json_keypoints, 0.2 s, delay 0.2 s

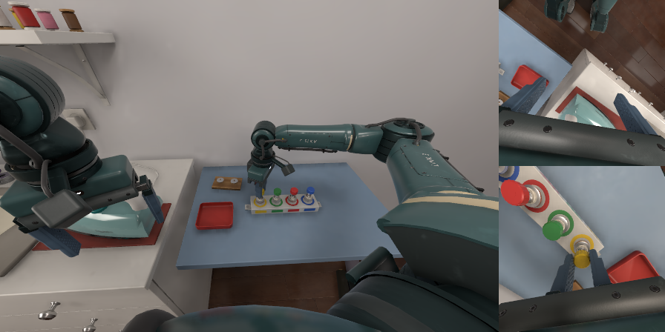R 437 -265 86, 0 0 -100, -59 81 0, 25. L 343 75 247, 0 0 -100, 0 100 0, 110. Base. Camera 105 -41 496, 70 -38 -61, -48 -88 0
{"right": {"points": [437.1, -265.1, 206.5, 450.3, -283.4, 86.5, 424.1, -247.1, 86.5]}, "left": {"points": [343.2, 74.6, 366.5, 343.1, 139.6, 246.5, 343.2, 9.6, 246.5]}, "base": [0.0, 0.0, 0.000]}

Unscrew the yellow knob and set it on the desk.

{"right": {"points": [437.2, -265.1, 206.4, 454.8, -289.4, 86.4, 419.8, -241.0, 86.4]}, "left": {"points": [343.3, 74.6, 366.7, 343.3, 139.6, 246.7, 343.3, 9.6, 246.7]}, "base": [-0.2, 0.2, 0.000]}
